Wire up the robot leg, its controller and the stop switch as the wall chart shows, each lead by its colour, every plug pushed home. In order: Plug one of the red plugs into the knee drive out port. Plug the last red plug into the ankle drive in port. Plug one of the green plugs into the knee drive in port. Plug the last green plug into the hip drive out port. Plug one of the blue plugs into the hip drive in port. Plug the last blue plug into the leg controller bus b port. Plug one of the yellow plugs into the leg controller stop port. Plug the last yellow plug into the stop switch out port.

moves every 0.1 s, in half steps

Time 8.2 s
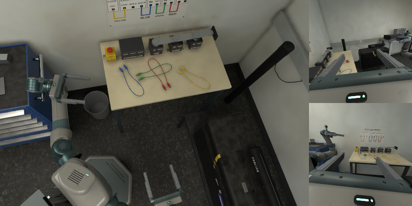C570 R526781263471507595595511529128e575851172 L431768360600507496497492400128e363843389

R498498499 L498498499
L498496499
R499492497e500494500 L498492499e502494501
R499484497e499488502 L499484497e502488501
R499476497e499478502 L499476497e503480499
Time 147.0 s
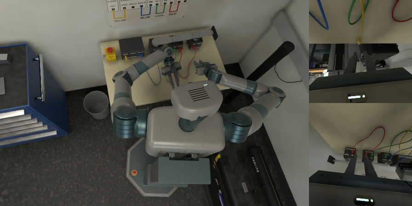C570 R597815443482564574403499477028e686764359 L563833397534568435588501547027e474790387

L497498498
hold
hold
L499508497
L500522496
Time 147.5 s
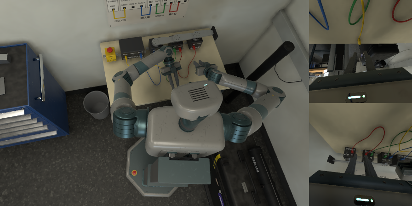C570 R596815443482564574403499477028e686765359 L563833397534568435588501547027e474790387

L502546492
L503566490503502499500
L502570492
L499562493
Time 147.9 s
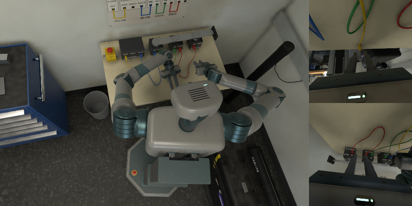C570 R596816443482564574403499477028e686765359 L563843396534568435589500546027e476792385

L498544495
L497528496
L499514497
hold
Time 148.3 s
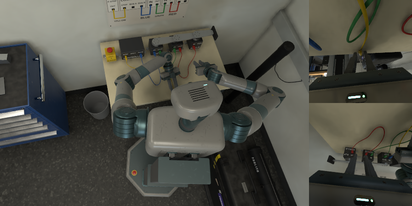C570 R596815443482564574403499477028e686765359 L563848396534568435589500546027e477794383

hold
L497500498500500500473
hold
hold
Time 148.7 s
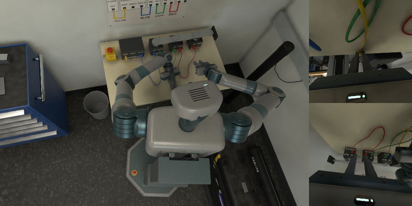C570 R596815443482564574403499477028e686765359 L563848396534568435589500546013e477794383

hold
hold
L499498497
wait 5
L499498497
hold
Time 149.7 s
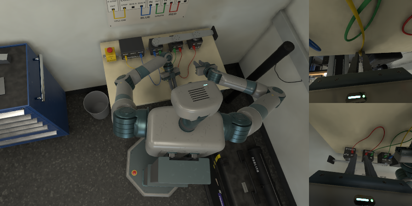C570 R596815443482564574403499477028e686765359 L563848395534568435589500546013e477794383

hold
L499490497
L499476497
L496452500500498500500
L490430501500494500500
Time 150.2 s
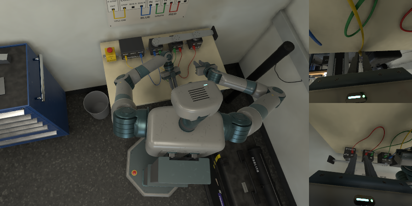C570 R596815443482564574403499477028e686765359 L563844395534568435589500546013e476794384

L472424509500482500500
L452428516500468500500
L428442526498450499500
L412456531498436499500
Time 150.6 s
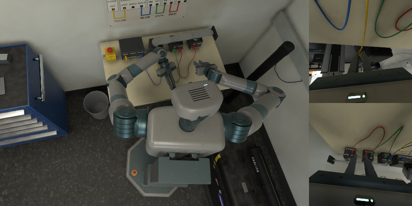C570 R596816443482564574403499477028e686765359 L556833399545569443579500562013e464793382

L400466535498428499500
L393470539498424499500
L392472540500422500500
L392474540500422500500
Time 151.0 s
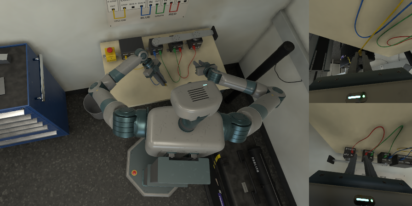C570 R596815442482564574403499477028e686764359 L540829405564569466547500588013e441794370

L392474540500422500500
L392474540501422498500
L392474540501422498500
L392474540500422500500
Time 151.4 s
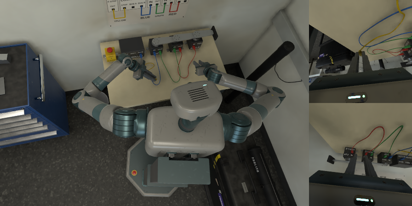C570 R596815442482564574403500477028e686764359 L523825412572569496506500600013e421792353

L392476540500422500500
L392482540500422500500
L395492540500422500500
L395502540500422500500
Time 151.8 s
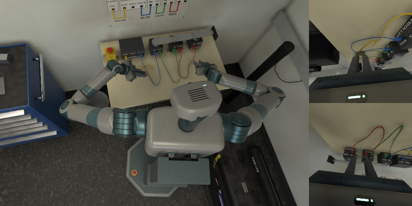C570 R596815442482564574403500477028e686764359 L506823418567569526464501593013e408787338

L395512540502422501500
L395518540502422501500
L394522541502422501500
L394524541500420500500
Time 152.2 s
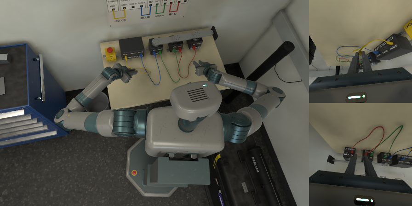C570 R596815442482564574403500477028e686764359 L489826425551569551429500570013e403787325

L394526541500420500500
L394526541502420501500e559574448
L391528542501420503500e574582459
L392528540499420502500
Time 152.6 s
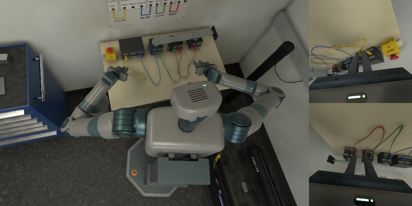C570 R596815442482564574403500477028e686764359 L473830432525569567406501535013e410796316

L392528540499418502500
L394528541499420502500
L403528542499426502500
L414528543499436502500
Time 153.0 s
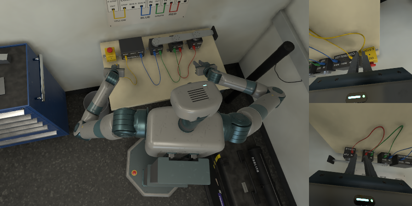C570 R596815443482564574403500477028e686764359 L458834438499570572400501499013e423808315

L436526544499454502500
L457522544499470502500
L475518536
L487510527
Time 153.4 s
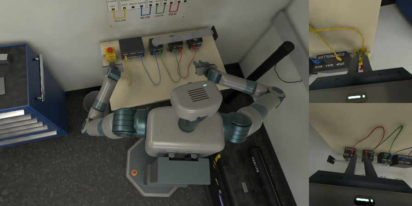C570 R596815443482564574403500477028e686764359 L449838445484570570403500477013e432813320

hold
hold
hold
hold
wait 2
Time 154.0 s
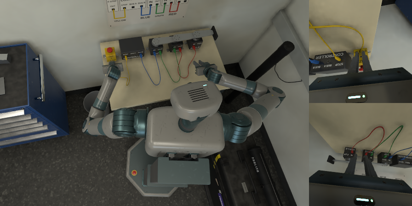C570 R596815443482564574403500477028e686764359 L449839447483570569403500477013e433813322

hold
L499498502
L500496504
L500496509
L499496511
L498498512
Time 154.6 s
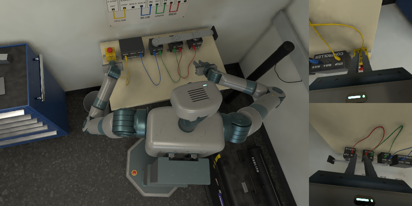C570 R596815443482564574403500477028e686764359 L449838448483570569403500477013e433813323

L497498514
L497498514
L497496514502500501500
L497496514
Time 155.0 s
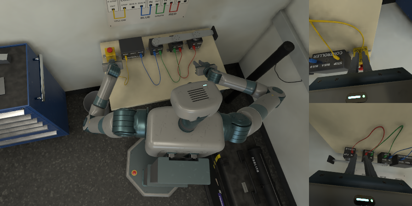C570 R596815443482564574403500477028e686764359 L448838450483570569403500477013e433813325

L497496514
L496496516
L496496519
L495496520
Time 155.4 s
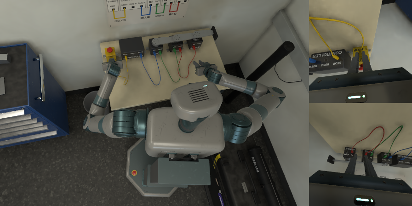C570 R596815442482564575403500477028e686764359 L448838451483570569403500477013e434812327

L493496524
L492496527
L493496524
L492496527
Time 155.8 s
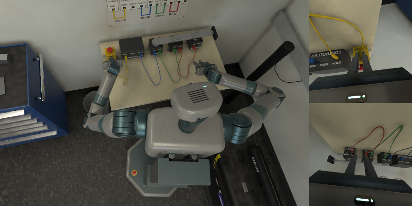C570 R596815442482564575403500477028e686764359 L447838453483571568403499477014e434812329

L492496530
L491496532
L499500502500500500500
L499498502503500499500
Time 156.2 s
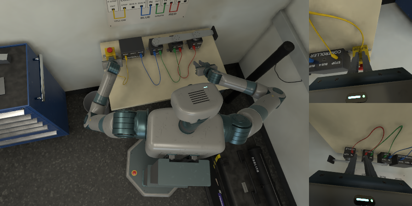C570 R596815442482564575403500477028e686765359 L447838454483571568403499477013e434812330

hold
hold
hold
hold
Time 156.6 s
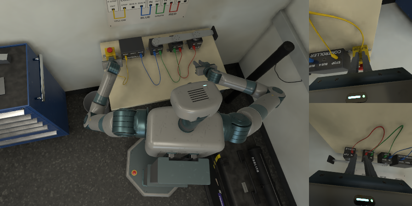C570 R596815443482564574403500477028e686764359 L447838454483571568403499477013e434812329

L501498498500500500500
hold
hold
hold
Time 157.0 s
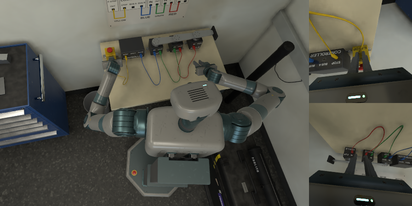C570 R596815443482564574403500477028e686764359 L447838454483571568403499476013e434812329

hold
hold
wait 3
L499498497500500500515
hold
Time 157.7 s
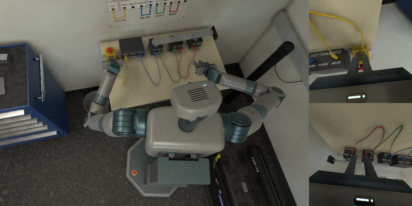C570 R596815443482564574403500477028e686764359 L447838454483571568403499476013e434812329

hold
hold
L500492496
L502486492504500500500
L507470476
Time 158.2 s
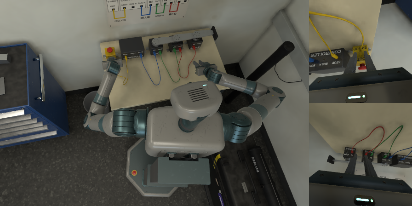C570 R596815443482564574403500477028e686764359 L447838453483571568403499476028e434812329

L509452455
L515436433
L520424415
L522424407
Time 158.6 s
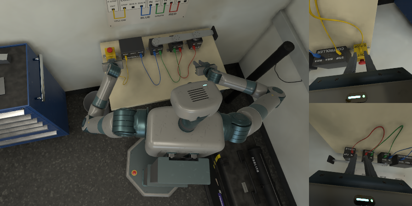C570 R596815443482564574403500477028e686764359 L449829445483570570403500476028e432812324

L521426406
L518440418500500500500
L514454439
L509472459
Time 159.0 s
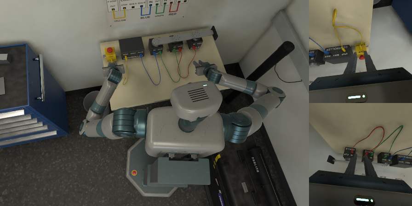C570 R596815442482564574403500477028e686764359 L453819432483570570403500477028e429812318

hold
hold
L500496496
hold
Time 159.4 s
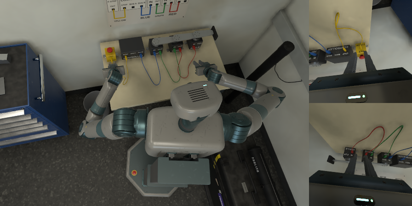C570 R596815443482564574403500477028e686764359 L453818429483570570403500477028e429812317

hold
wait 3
L500500500
hold
hold
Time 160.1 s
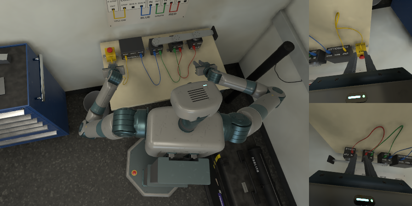C570 R596815443482564574403500477028e686764359 L453818430483570570403500477028e429811317

hold
L501498498
hold
hold
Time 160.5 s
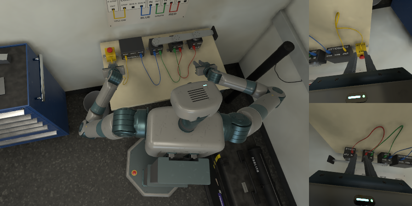C570 R596815443482564574403500477028e686764359 L453818430483570570403500477028e429812317

hold
hold
hold
hold
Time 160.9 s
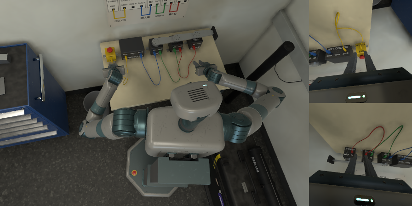C570 R596815443482564574403500477028e686764359 L453818430483570570403500477028e429812317

done
